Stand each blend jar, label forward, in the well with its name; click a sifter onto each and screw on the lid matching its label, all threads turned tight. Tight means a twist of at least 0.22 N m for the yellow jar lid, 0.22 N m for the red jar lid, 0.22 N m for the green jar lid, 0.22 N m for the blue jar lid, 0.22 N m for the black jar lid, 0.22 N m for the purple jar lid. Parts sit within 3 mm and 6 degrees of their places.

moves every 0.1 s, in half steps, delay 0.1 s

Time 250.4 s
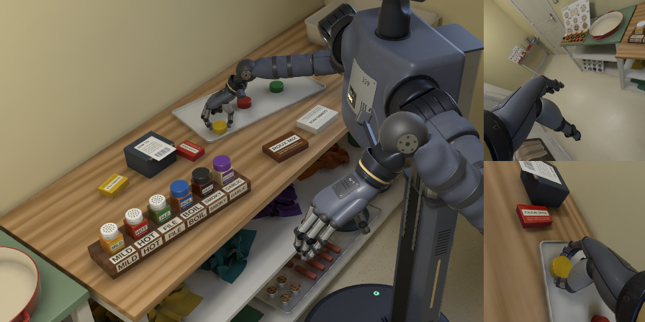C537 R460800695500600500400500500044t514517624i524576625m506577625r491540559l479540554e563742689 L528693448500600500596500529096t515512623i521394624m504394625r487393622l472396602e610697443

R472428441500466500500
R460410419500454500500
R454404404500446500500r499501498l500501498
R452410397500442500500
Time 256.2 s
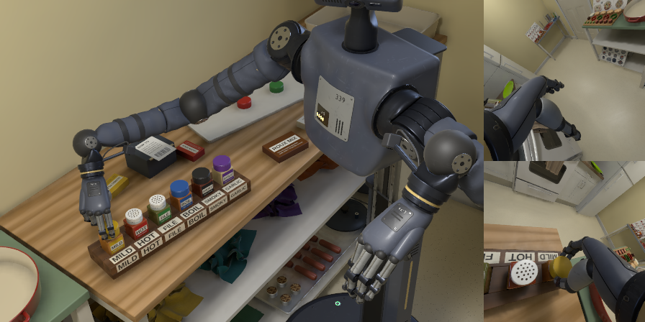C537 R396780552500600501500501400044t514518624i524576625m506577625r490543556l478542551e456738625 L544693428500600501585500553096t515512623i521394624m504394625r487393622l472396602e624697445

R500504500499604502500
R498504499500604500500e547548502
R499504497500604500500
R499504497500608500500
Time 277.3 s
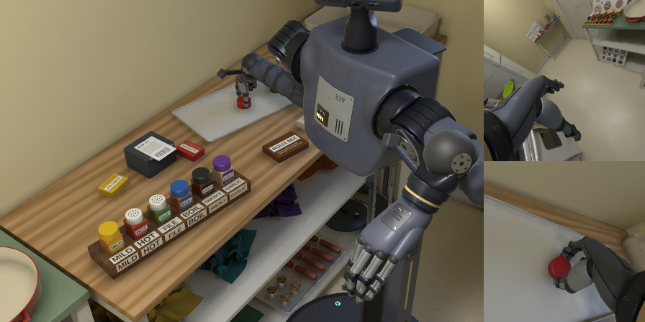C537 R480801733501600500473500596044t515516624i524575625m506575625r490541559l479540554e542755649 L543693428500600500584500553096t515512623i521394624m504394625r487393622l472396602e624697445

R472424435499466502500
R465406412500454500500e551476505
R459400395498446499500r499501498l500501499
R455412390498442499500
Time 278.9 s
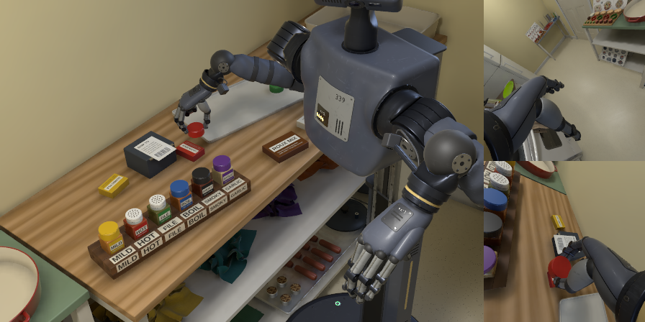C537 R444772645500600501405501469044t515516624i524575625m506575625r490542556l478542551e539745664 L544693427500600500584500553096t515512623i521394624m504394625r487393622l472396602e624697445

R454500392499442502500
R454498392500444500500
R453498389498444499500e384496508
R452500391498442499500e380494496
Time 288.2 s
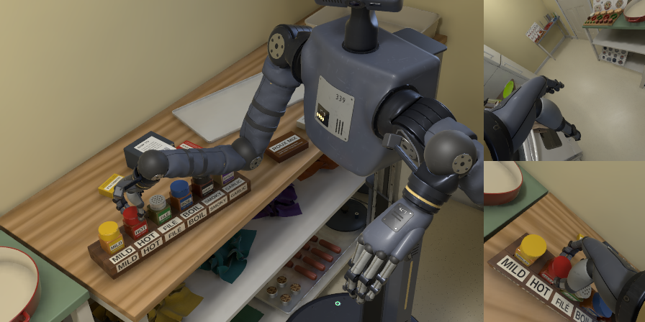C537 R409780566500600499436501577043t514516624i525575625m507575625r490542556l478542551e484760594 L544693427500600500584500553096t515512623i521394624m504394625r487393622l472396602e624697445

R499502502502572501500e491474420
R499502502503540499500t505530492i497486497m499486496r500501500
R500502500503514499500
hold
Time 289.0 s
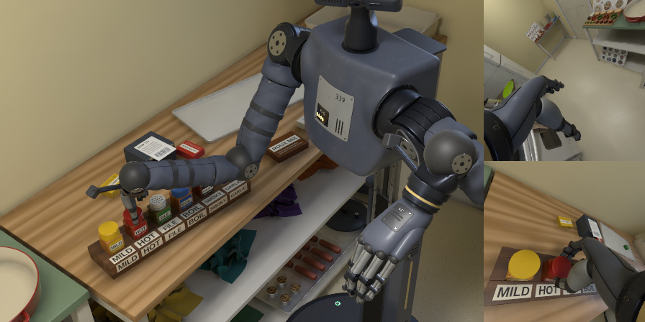C537 R409781566500600500465500594044t516516624i524575625m506575625r490543556l478542551e483757584 L544693427500600501584500553096t515512623i521394624m504394625r487393622l472396602e624697445

Rt500498500i500502500m500502500e504500493
R500496500500496500500t500498500i500504500m500503500
R500496500500476500500t500497500i500504500m500504500
R500498500500452500500t500496500i500505500m500506500r500498503l501498503
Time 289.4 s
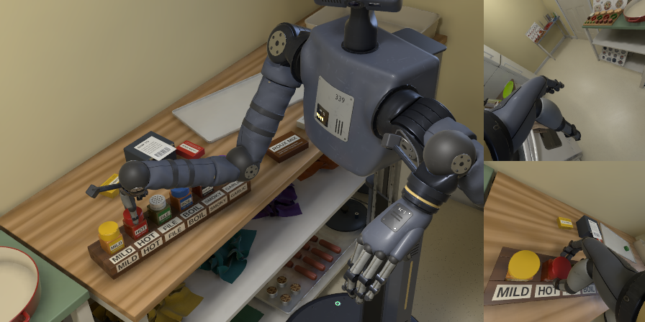C537 R409780566500600500458500591051t515512624i524579625m506578625r490543556l478542551e484758584 L543693427500600501585499553096t515512623i521394624m504394625r487393622l472396602e624697445

R499500502500424500500t500497500r500498506l500499503
R499500502500400500500t500499500r500499504l501498506
R500500500497390501500t500501500r500500502l500499504e502518628
R501500498498388499500r500500502
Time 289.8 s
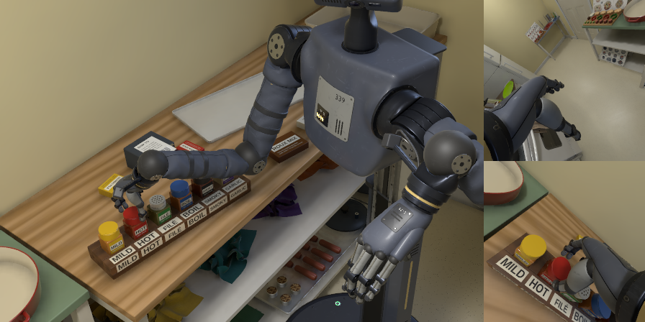C537 R409780566500600500410500543057t515510624i524582625m506583625r490541561l478540556e488763604 L544693427500600501585500553096t515512623i521394624m504394625r487393622l472396602e624697445

R500500500500388500500l500500502e488490626
R501500498498390499500r500500502
R501498498498390499500r500500502l501500502
R500498500498390499500r500500502
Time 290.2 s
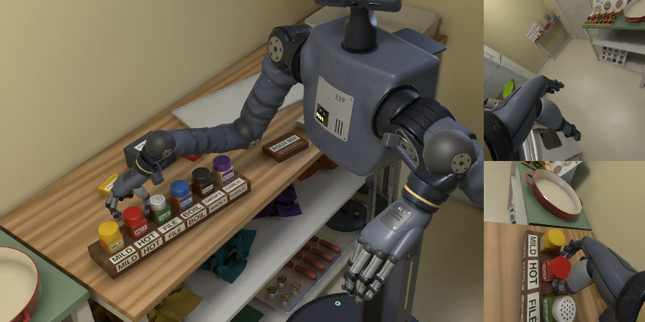C537 R409780565500600501408501462057t515511624i524582625m506583625r490541563l478540558e484759629 L544693428500600501585500553096t515512623i521394624m504394625r487393622l472396602e624697445

R500500500498388499500r500500502
R499500502496388499500e445444550
R497498501497390497500
R498498499499394497500m501500500r500499501
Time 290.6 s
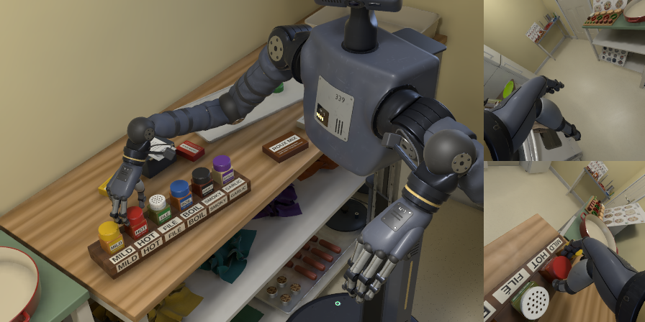C537 R409780566500600501467501405057t515511624i524582625m506583625r490541565l479539559e472747640 L544693428500600500584500553096t515512623i521394624m504394625r487393622l472396602e624697445

R498496499498408499500
R498496499498430499500
R499498502498460499500
hold
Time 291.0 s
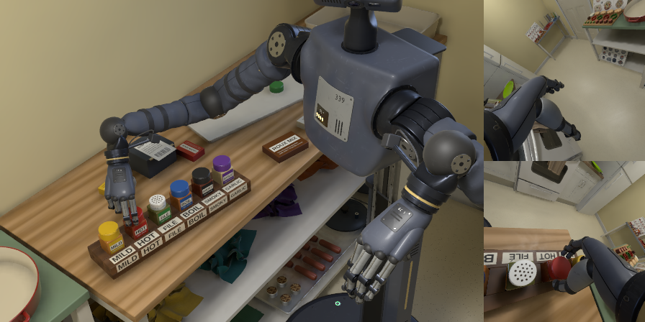C537 R409780565500600500520500402057t515511624i524582625m507583625r490540566l479539559e463741635 L543693427500600501584500553096t515512623i521394624m504394625r487393622l472396602e624697445

hold
hold
R500502500t500505500i500496500m500496500
Ri500495500m500495500
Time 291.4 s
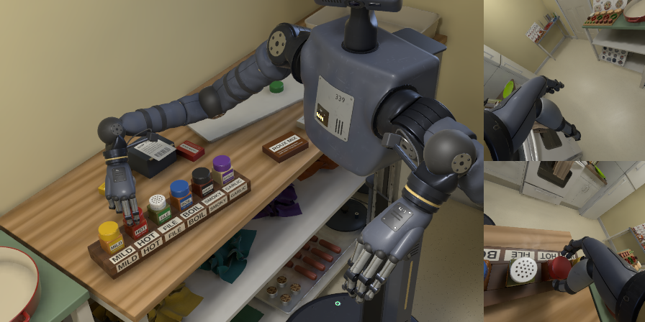C537 R409780566500600500520500402055t515511624i524581625m507582625r490540566l479539559e463741635 L544693428500600500584500553096t515512623i521394624m504394625r487393622l472396602e624697445

R502502501t500505500i500495500
R501502503t500504500i500496500m500495500
R499502502t500499500i500495500m500495500
Rt500501500i500500501m499500500
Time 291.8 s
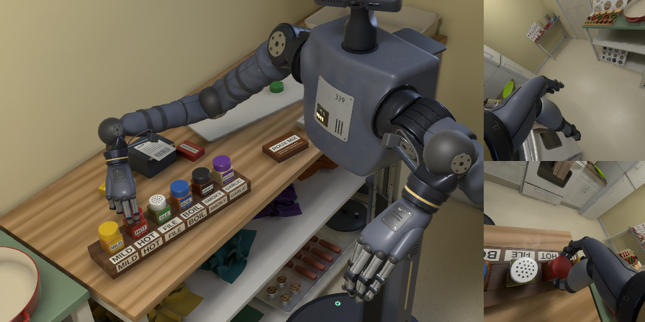C537 R409780566500600500520500402047t515515624i524577625m507577625r490540566l479539559e463741635 L544693427500600500584500553096t515512623i521394624m504394625r487393622l472396602e624697445

R500504500t501511499i499496500m499496499r500500499l500500499
R499504502500504500500t502524496i499491499m499492498r500500497l500500497
R499502502500522500500t502529493i499486497m500487496
R500502500500544500500i499486497r500500497l501501497e530520518
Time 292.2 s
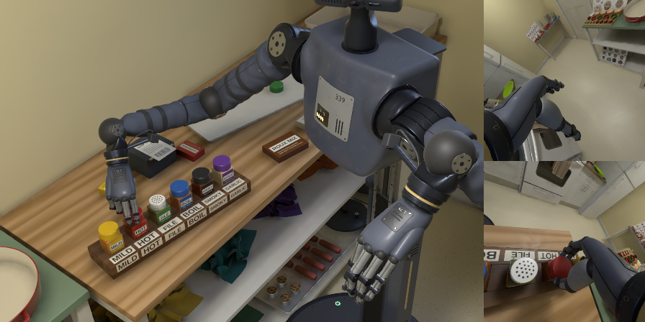C537 R409781566500600500513500401044t515517624i524577626m506577625r490540563l478540557e464742637 L544693427500600500585500553096t515512623i521394624m504394625r487393622l472396602e624697445

R500502500500572500500t502528493i498483497m500485496r500500497l501501498
R500502500500594500500l501501498
R499502502500604500500i498484497r500500497l500500498e555538511
R497502501500606500500l500500498
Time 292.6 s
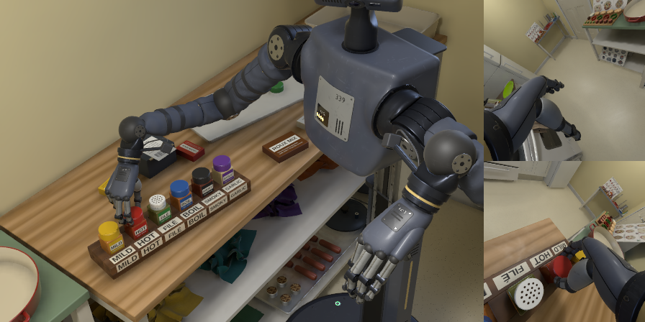C537 R409781566500600500451500413044t514517624i524576625m506576625r490540560l479541554e475749641 L544693427500600501584500553096t515512623i521394624m504394625r487393622l472396602e624697445

R497504501500604500500t503529493r500501497l500500498
R497504501500604500500e546552433
R497502501502606501500r500501498l500501498
R497502501502606501500
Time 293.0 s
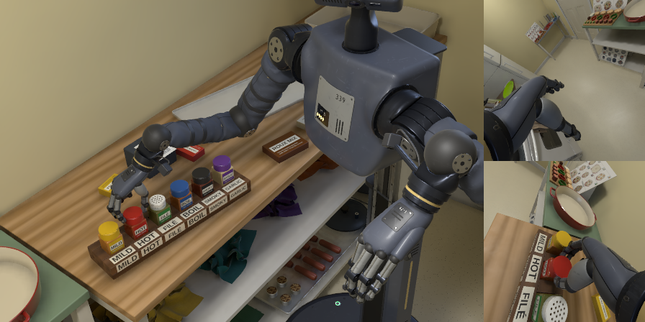C537 R409781566500600499404500473044t515517624i524576625m506576625r490541558l478541552e485760628 L544693427500600500584500554096t515512623i521394624m504394625r487393622l472396602e624697445

R497504501502606501500
R499504502502606501500r500501499
R499502502503606499500e496498392
R499504504503604499500
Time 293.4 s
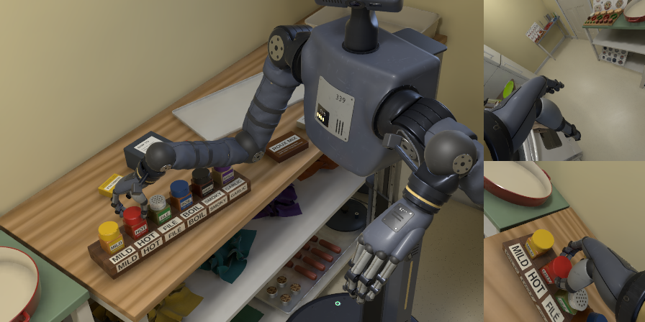C537 R409781566500600499413501550043t510517624i525575625m507576625r490542556l478542551e487763604 L544693427500600500584500554096t515512623i521394624m504394625r487393622l472396602e624697445

R499504504503592499500t509530492r499502499
R503502505503578499500t514530492i497487497
R503502505503562499500
R503502505501546498500t517531493e495484448
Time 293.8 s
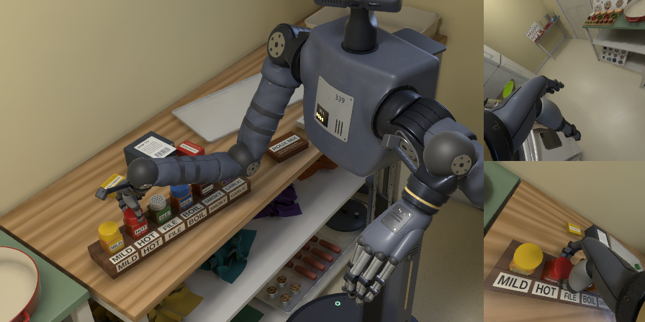C537 R409781566500600500455500589042t506517623i525573625m507576625r490543556l478542551e483758588 L543693427500600501584500554096t515512623i521394624m504394625r487393622l472396602e624697445

R503502503500526500500t518530493
R503502503t520531492
hold
hold
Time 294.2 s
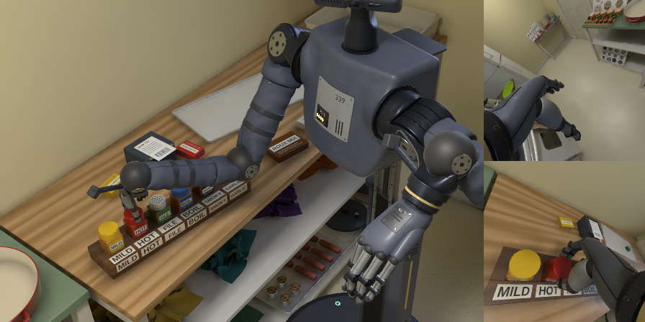C537 R409781566499600500464500593043t509517624i525574625m507576625r489543556l478542551e484757584 L544693427500600501585500553096t515512623i521394624m504394625r487393622l472396602e624697445

Rt518531492
hold
hold
hold
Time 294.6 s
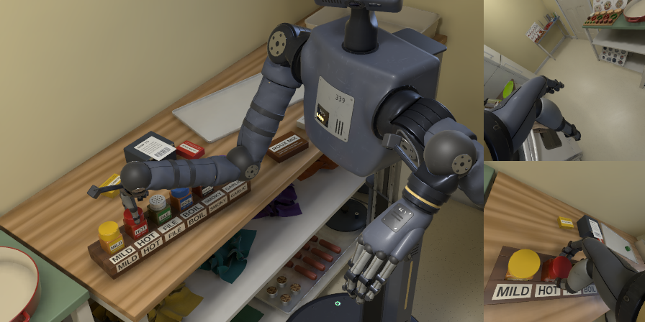C537 R409781566500600500464500593043t513516624i525574625m507575625r489543556l478542551e484757584 L544693427500600501585500553096t515512623i521394624m504394625r487393622l472396602e624697445

Rt514529493m499488496
R499504502t506513498i498494499m499494499
Rt499500500i500501500m500501500
R499502502t500498500i500502500m500502500
R499500502t500498500i500503500m501503500
R497496501t501498500i500504500m500504500
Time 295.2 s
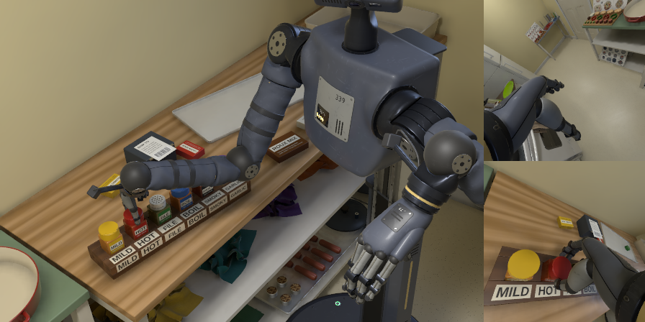C537 R409781566500600500465500594049t512513624i525576625m506577625r489543556l478542551e483757584 L544693427500600501585500553096t515512623i521394624m504394625r487393622l472396602e624697445

R498488499500498500500t501492500i500509500m500509500r500499502l500499501e502496492
R500476500500490500500t503490500i499510500m500509500r500498506l501498505e504498493
R501458498500472500500m500507500r500499504l500499504
R502448501500454500500t502498500r501497504l500499503
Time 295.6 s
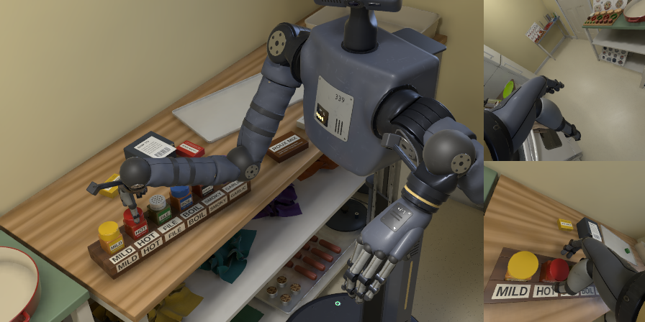C537 R409776566500600500456500590068t515504624i524586625m506587625r490541560l478540555e484757584 L543693427500600500585500553096t515512623i521394624m504394625r487393622l472396602e624697445

R499458502500440500500t500502500r501498504l500500502
R499478502500430500500
R500492500500424500500t500502500r500500502l501500502
R500498500500426500500r499501502l501499503
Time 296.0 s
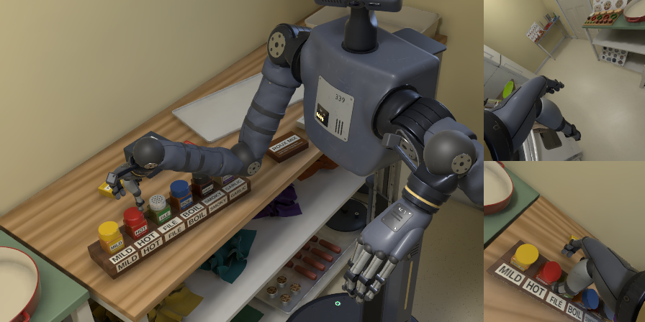C537 R409770566500600500417500556067t515505624i524587625m506588625r491539564l478540557e486761595 L544693427500600501585500553096t515512623i521394624m504394625r487393622l472396602e624697445

R500500500500438500500e500508569
R500500500500454500500
R500500500500472500500r500500501e495500536
R500500500498488499500
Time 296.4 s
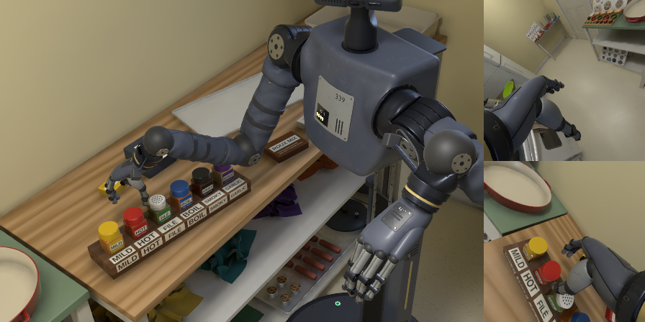C537 R409769566500600501403500523067t515506624i524587625m506588625r490540566l479539559e485762607 L544693428500600500585500553096t515512623i521394624m504394625r487393622l472396602e624697445

hold
R500500500500500500500
hold
hold
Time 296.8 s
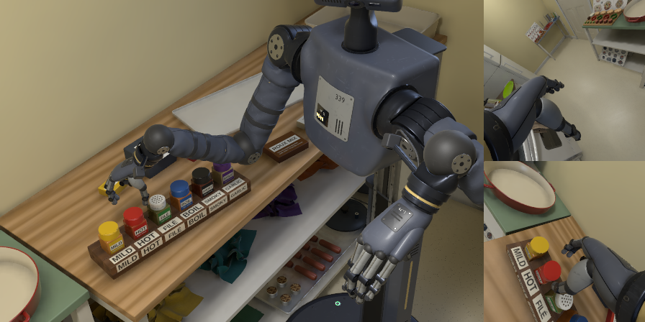C537 R409770566500600500402500521067t515506624i524587625m506588625r490540566l479539559e485762607 L544693427500600500584500553096t515512623i521394624m504394625r487393622l472396602e624697445

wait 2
B497500495
B490500482
R503500503 B480501464
R504498508 L502496507 B471501447
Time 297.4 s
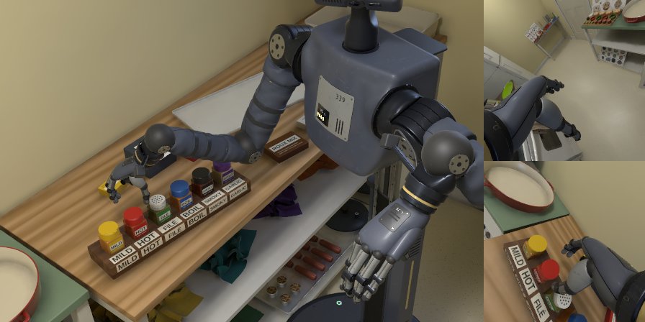C537 R411770572500600501403500524067t515506624i524587625m506588625r490540566l479539559e491762613 L541694429500600501586499551096t515512623i521394624m504394625r487393622l472396602e622697444

B466502438
R504496508 B465502437
L500500500 B468502442
R499500496 B475501455
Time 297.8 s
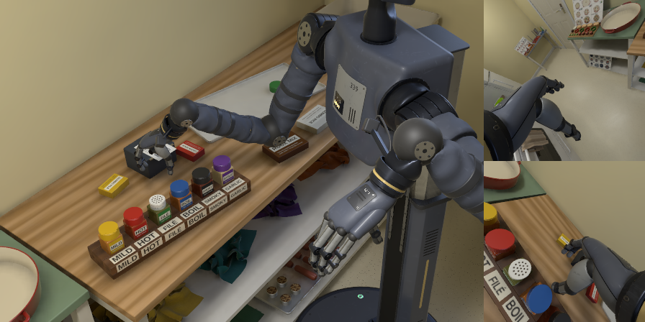C537 R428769607500600500409500541067t515506624i524587625m506588625r490540566l479539559e513762633 L530693443500600500594500535096t515512623i521394624m504394625r487393622l472396602e611697442

L498504493 B484501471
R495502494
R494502494 L497502497
L497502497
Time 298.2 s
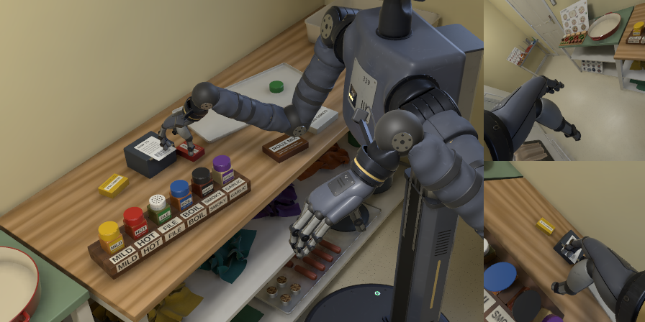C537 R436769620500600500412500548067t515506624i524587625m506588625r490540566l479539559e520762637 L526693449500600500596500528096t515512623i521394624m504394625r487393622l472396602e608697442

hold
hold
hold
hold
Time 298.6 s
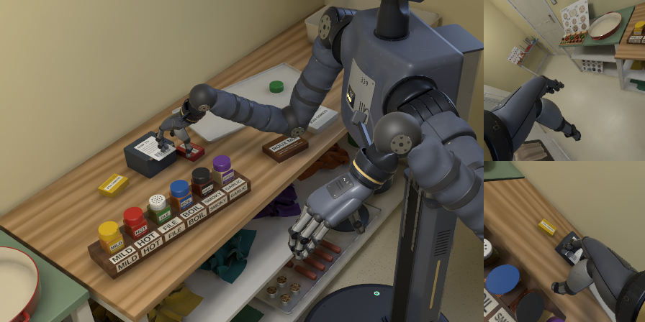C537 R435769619500600500412500548067t515506624i524587625m506588625r490540566l479539559e519762637 L526693448500600500596500528096t515512623i521394624m504394625r487393622l472396602e608697442

R500502500
hold
hold
R505498506
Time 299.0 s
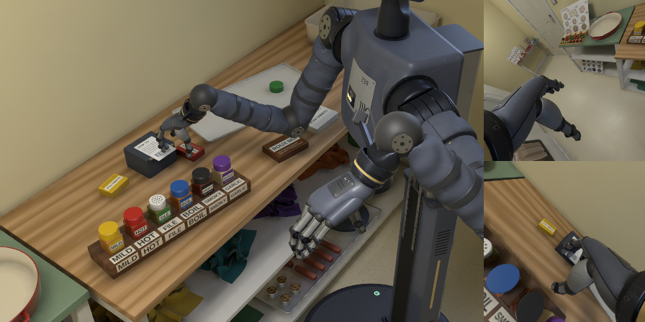C537 R435770619500600500412500548067t515506624i524587625m506588625r490540566l479539559e520762637 L526693448500600500596500528096t515512623i521394624m504394625r487393622l472396602e608697442

R508500515500498500500
R520500538500494500500
R533500563500490500500
R545500585500486500500
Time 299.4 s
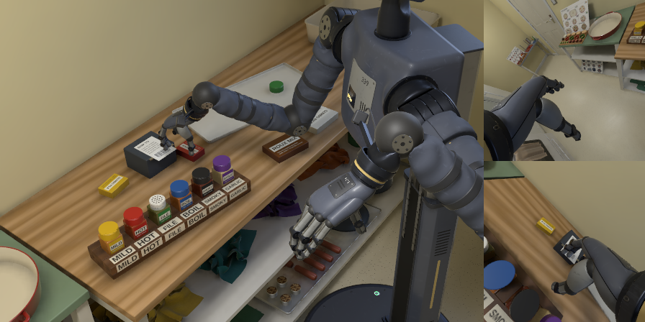C537 R438770624500600500411500545067t515506624i524587625m506588625r490540566l479539559e525763644 L526693448500600501596499528096t515512623i521394624m504394625r487393622l472396602e608697442

R553500600500484500500
R555500605500484500500
R555500607500484500500
R555500605500484500500
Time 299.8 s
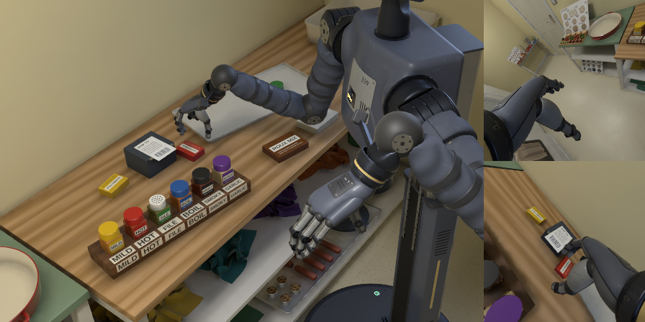C537 R450770646500600500406500534067t515506624i524587625m506588625r490540566l479539559e541762660 L526693448500600500596500528096t515512623i521394624m504394625r487393622l472396602e608697442

R555500605500482500500
R555500605500482500500
R557498606500484500500
R557500608501484498500
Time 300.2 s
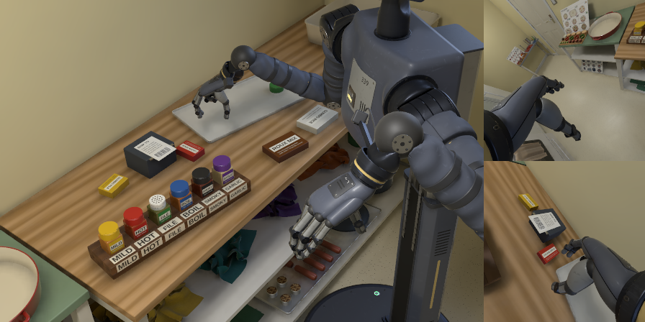C537 R463770669500600500402500521067t515506624i524587625m506588625r490540566l479539559e560757672 L526693448500600501596500528096t515512623i521394624m504394625r487393622l472396602e608697442

R555500607501484498500
R555500605500484500500
R555500605500484500500
R555500605500484500500
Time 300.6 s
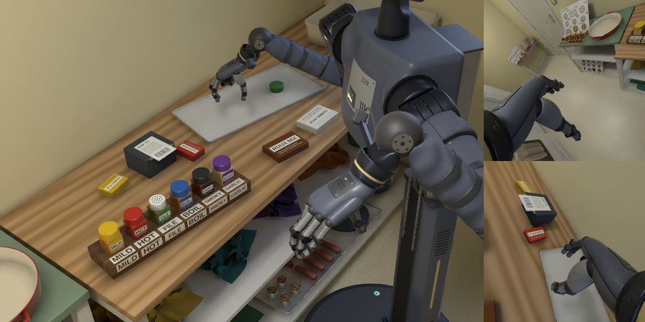C537 R475769692500600500400500508067t515506624i524587625m506588625r490540566l479539559e573750679 L526693448500600500596500528096t515512623i521394624m504394625r487393622l472396602e608697442

R555500605500484500500
R555502605500482500500
R555502605500482500500e510474522
R555506605503484499500
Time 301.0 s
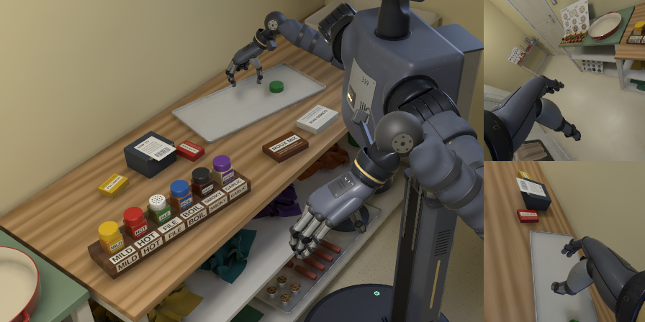C537 R488770716500600499400500495067t515506624i524587625m506588625r490540566l479539559e578743684 L526693448500600500596500528096t515512623i521394624m504394625r487393622l472396602e608697442

R555516605503484499500
R555538605500482500500
R555558605500482500500
R551574598503484499500
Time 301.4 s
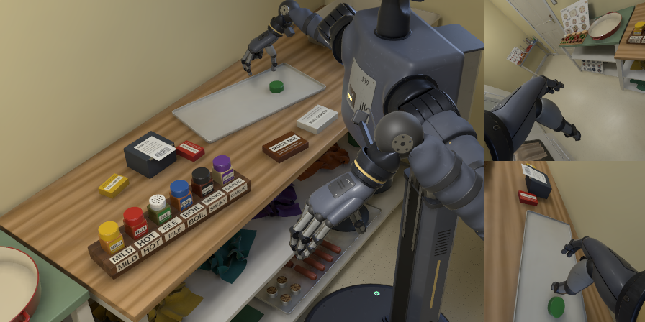C537 R500775739500600499402499482067t515506624i524587625m506588625r490540566l479539559e575737690 L526693448500600501596500528096t515512623i521394624m504394625r487393622l472396602e608697443

R547580586503488499500
R535576563503490499500
R523566541503494499500
R511544520
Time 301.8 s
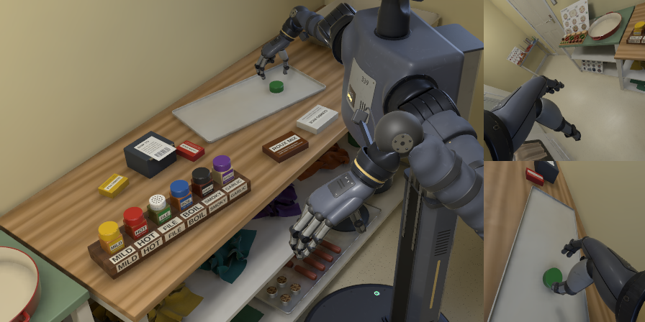C537 R509791755499600500404499474067t515506624i524587625m506588625r490540566l479539559e564733696 L526693448500600500596500528096t515512623i521394624m504394625r487393622l472396602e608697443

R505522506501498498500
R502508501
hold
hold
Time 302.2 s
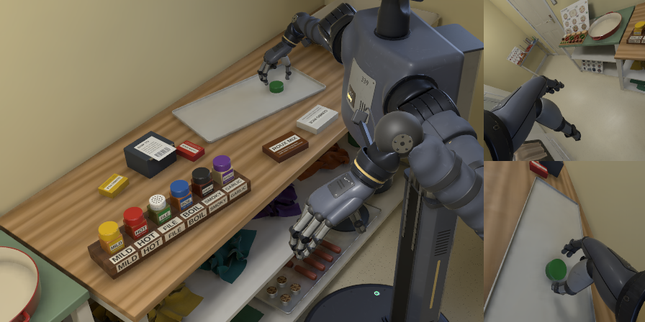C537 R510796757500600500404500473067t515506624i524587625m506588625r490540566l479539559e562733697 L526693448500600500596500528096t515512623i521394624m504394625r487393622l472396602e608697443

hold
hold
R500508500t500506500i500494500m500495500
R499516502
R497522501502502501500i500494500m500495500
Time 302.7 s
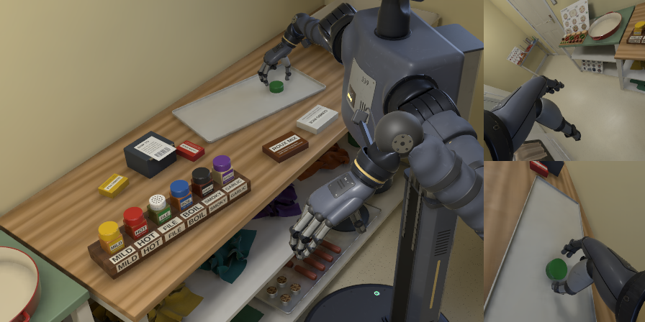C537 R510798757500600500404500473059t515510624i524583625m506584625r490540566l479539559e561733697 L526693448500600500596500528096t515512623i521394624m504394625r487393622l472396602e608697443

R499524502t500505500i500495500m500495500
R500520500t500504500i500495500m500495500
R500512500t500504500i500495500m500495500
R500506500t500504500i500495500m500495500
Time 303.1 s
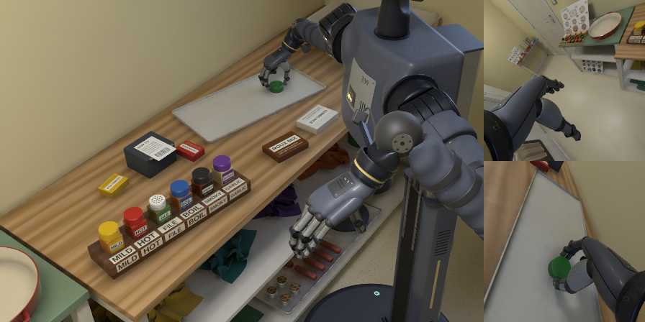C537 R510802757500600501404500473049t515514624i524577625m506578625r490540566l479539559e559733697 L526693448500600500596500528096t515512623i521394624m504394625r487393622l472396602e608697443

Rt500499500i499500500m500495500
Rm500495500
Rt500507500i499497500m500498500
Rt501520497i499491499m500495498r500500497l500501498
Rt502530494i499486498m500490497l501500497
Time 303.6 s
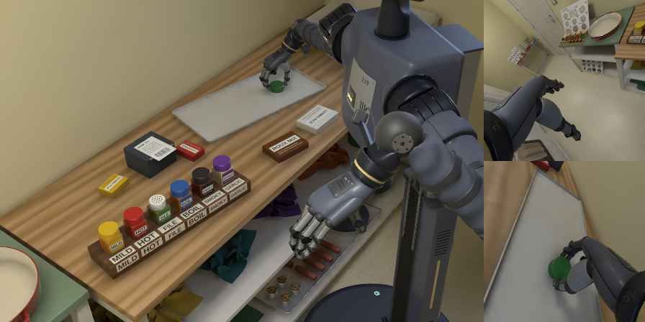C537 R510802757500600501404500473047t515514624i523576625m506575626r490540566l479539559e559733697 L526693448500600500596500528096t515512623i521394624m504394625r487393622l472396602e608697443

Rt502529493i499486497m499487496r500500497l501500497
Rt502530493i499483497m499485496r500500497l501500498
Rr500500497l500500498
R497494495500498500500r500500497l500500498
